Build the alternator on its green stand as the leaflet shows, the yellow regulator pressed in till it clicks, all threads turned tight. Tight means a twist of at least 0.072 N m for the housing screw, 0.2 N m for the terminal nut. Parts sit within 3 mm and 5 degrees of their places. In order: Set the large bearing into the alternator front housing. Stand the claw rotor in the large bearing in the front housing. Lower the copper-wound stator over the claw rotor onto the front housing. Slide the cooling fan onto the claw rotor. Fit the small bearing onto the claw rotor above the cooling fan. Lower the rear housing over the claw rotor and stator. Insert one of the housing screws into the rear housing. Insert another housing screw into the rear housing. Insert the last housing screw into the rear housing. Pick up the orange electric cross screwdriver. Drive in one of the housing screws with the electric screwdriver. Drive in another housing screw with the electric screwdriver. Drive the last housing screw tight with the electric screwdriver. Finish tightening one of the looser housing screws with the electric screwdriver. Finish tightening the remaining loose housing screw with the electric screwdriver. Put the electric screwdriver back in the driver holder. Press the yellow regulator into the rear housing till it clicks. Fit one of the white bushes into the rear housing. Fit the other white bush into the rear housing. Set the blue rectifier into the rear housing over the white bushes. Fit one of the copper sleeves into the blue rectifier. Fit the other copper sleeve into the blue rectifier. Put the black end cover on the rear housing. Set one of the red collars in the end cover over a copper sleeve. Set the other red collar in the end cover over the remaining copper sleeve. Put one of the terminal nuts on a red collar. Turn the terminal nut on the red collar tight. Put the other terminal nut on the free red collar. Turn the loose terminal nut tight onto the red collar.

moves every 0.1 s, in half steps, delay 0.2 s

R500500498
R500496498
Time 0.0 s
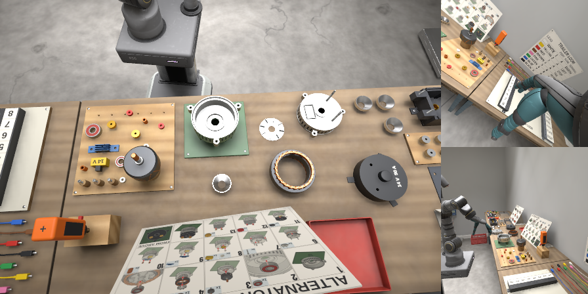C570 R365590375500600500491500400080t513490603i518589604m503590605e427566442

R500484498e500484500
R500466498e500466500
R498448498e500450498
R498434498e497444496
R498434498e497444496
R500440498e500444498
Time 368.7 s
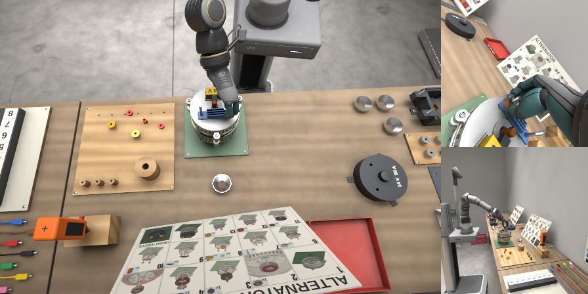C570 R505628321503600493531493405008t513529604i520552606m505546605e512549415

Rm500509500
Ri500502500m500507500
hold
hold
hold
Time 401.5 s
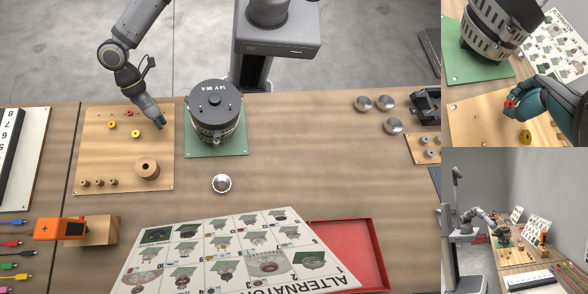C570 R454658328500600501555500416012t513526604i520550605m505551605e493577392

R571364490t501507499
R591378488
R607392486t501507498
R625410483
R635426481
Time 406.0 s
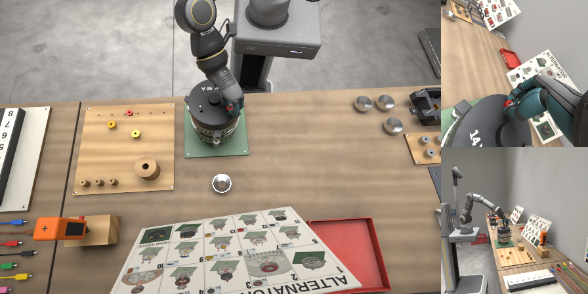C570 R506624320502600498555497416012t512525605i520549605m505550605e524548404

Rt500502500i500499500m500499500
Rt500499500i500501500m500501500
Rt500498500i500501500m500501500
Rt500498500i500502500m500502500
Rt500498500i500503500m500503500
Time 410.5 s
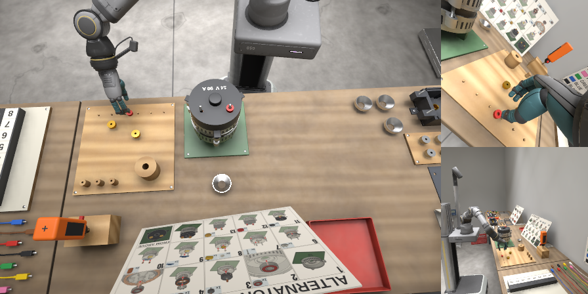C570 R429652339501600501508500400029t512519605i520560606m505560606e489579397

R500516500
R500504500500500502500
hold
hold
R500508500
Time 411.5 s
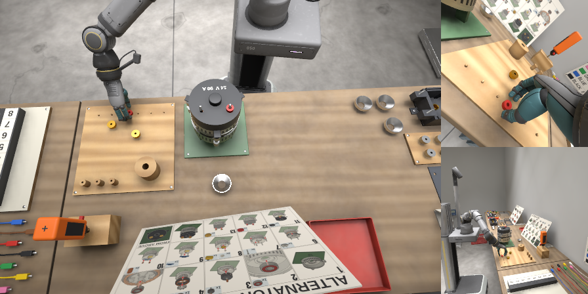C570 R427664339500600500506500400029t512519605i520560606m505560606e486585397

hold
Rt500505500i500497500m500496500
Rt500507500i500494500m500494500
hold
Rt500508500i500494500m500494500
Rt500508499i500494500m500494500
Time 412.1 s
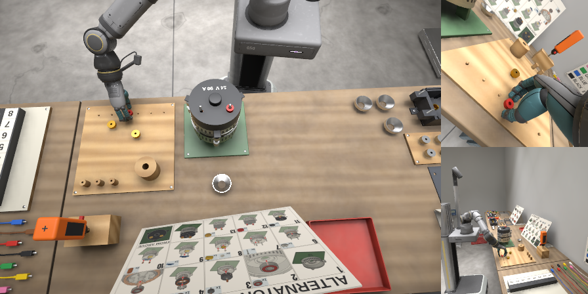C570 R427665339500600500506500400024t512520605i520558606m505557606e486585397

Rt500508499i500494500m500494500
Rt500505499i500497500m500494500
Rt501505499i500497499m500498499
Rt501509497i499496498m500498498
Rt501511497i499495498m500498498
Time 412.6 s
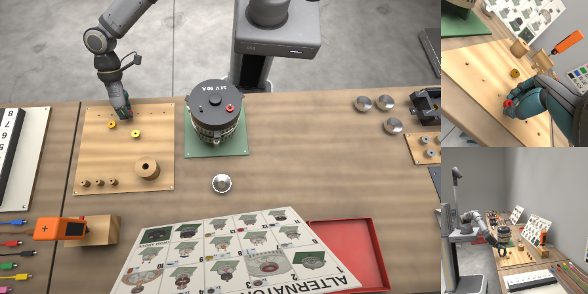C570 R427665339500600500506500400012t512526605i520551606m505550606e486585397

Rt501511497m500496498
hold
hold
R502484498
R506464497
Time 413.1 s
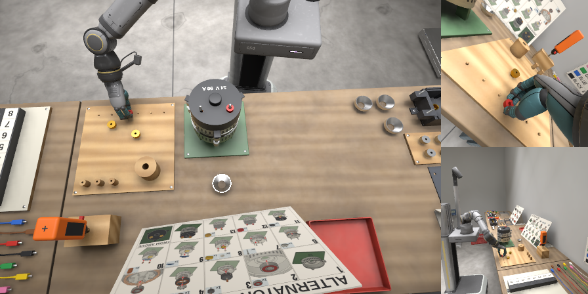C570 R427665339500600500506500400011t512526605i520551606m505550605e486586397

R519436493500498500500t501509498m500497499
R538418487500496500500t501508498
R567406476500492500500
R590400468500488500500
R607402463502486500500t502509498
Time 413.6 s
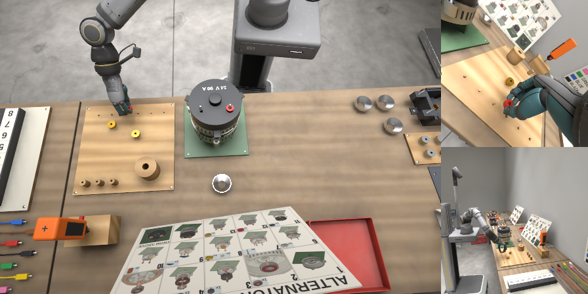C570 R430655338500600500507500400011t512526605i520551606m506550605e488579397

R615404462502486500500t502510498
R619408461502486500500t502510497
R619410461500486498500
R621414461500484498500m500496498
R621416461500484498500i499494498
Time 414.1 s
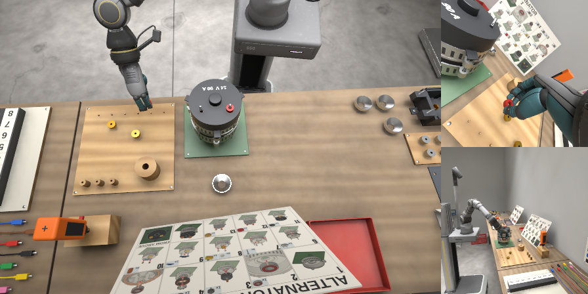C570 R453635331499600500516500401011t512527605i520551606m506550606e503561399

R617422460500484500500
R609430463500486500500
R598446467502488500500
R582464472502490498500
R559488480500492498500t501509498i499495499m499497499
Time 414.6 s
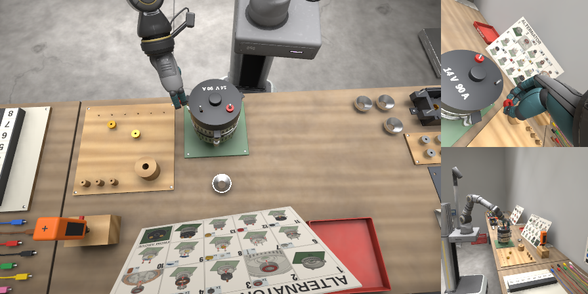C570 R477618323499600500527500404011t513527605i520551605m506550605e517551402

R536506488t501508498m499498499
R517512493
R508508497
hold
hold
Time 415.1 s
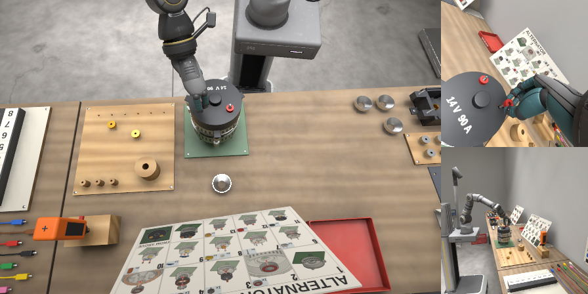C570 R488617319500600500531500405011t512527605i521551606m505550605e522549404

hold
R498502498502500500500
R498502498502500498500
hold
R498502498502500498500
R498502500502500498500
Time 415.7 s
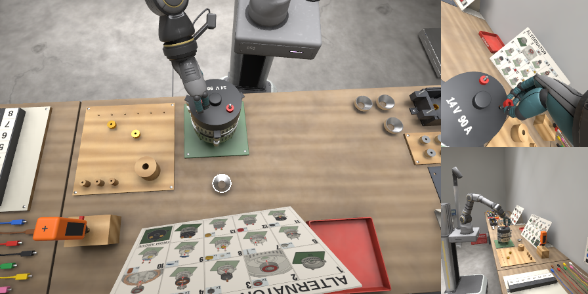C570 R488617319501600501531500405011t512527605i521551606m505550605e522549403

R498502498502500498500
R500502500501500496500
R500502498
R500504500
R498504498502500498500
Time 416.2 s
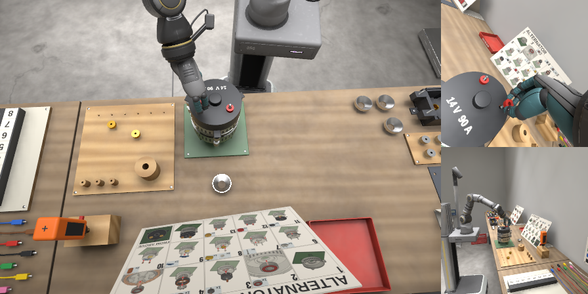C570 R488617319502600501531501405011t512527605i521551606m505550605e521549402

R498506500
R500508500
R500514500
R500518500
R500526498
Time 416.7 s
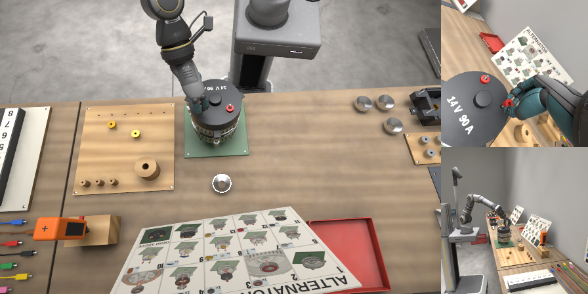C570 R488619319504600502531501405011t512527605i521551606m505550605e520550402

R500528498
R500522500
R500512500
hold
hold
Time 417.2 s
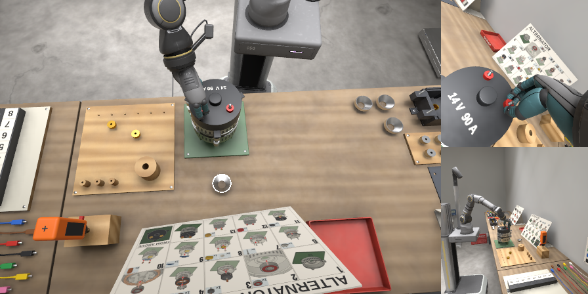C570 R488624319504600502531501405011t512527605i521551606m505550605e519551401

hold
hold
hold
Rt500505499i499496499m500499500
Rt500501500i500499500
Rt500499500i500501500m500501500
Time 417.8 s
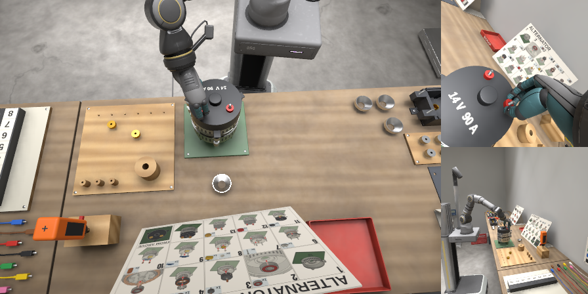C570 R488624319504600502531501405011t512527605i521551606m505550605e519551401

Rt500499500i500502500m500502500
Rt500498500i500503500m500503500
Rt500498500i500503500m500503500
Rt501494500i500507500m500507500
Rt501495499i500507499m500508500
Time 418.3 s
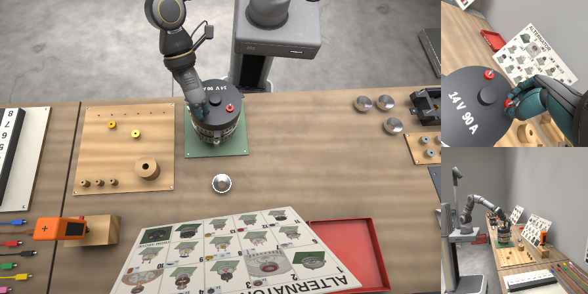C570 R488624319504600502531501405015t512525605i521553606m505552605e519551401

Rm500506500
Ri499502499
hold
Ri500499500
R498498500
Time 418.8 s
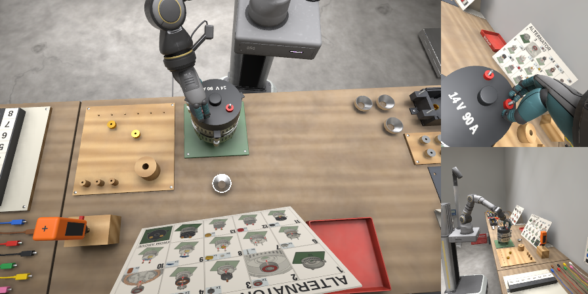C570 R488624319504600502531501405028t513519604i520560605m505559605e519551401

R498488500m501500500
R498476500
R500464500
R500462500
R500472498
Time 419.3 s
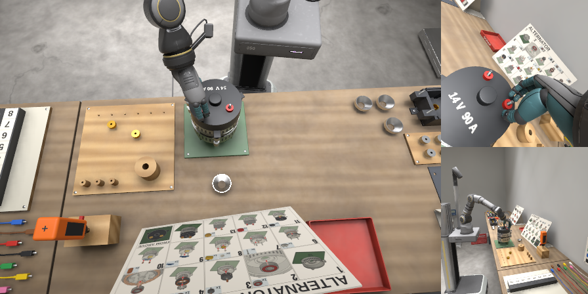C570 R487622319504600502531501405028t513519604i520559605m506559605e519550401

Rm499500500
hold
hold
R500500500
Rt500499501i500502501m500498499
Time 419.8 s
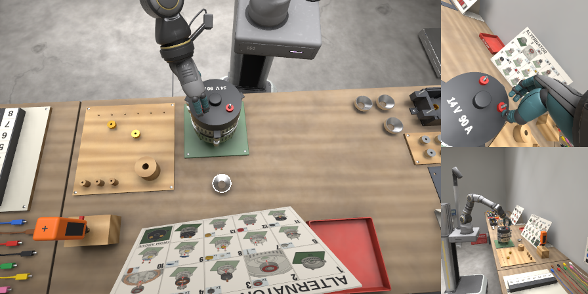C570 R488617319504600502531501405028t513519604i520559605m505559605e520550402

Rt500491502i498511502m499489493
Rt500481501i496521501m499480479
Rt500474499i496525499m500481467
Rt500478497i494520497m501487468
Ri496511497m500497480
Ri497504498m501498491
Rm500499495
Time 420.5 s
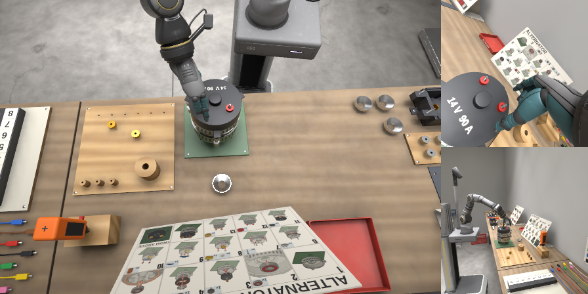C570 R488617319504600502531501405049t513499606i517582606m504539579e520550402

Rm500499496
Rm500500497
hold
R490502500500502500500t500510501i499495500
R469508499500508500500t500516501i499489500
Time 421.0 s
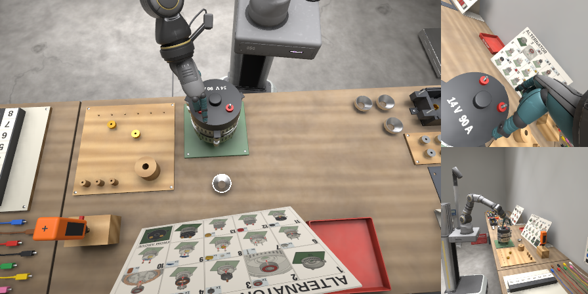C570 R488617319504600502531501405058t513490603i513586605m505536563e520550402

R439520500498516500500t500516501i500489500
R411538501498526502500t500514500
R387556501498532502500t500512500i500494499
R374570499499538504500t500507500i500490500
R366580500499538504500t500505500i500495500
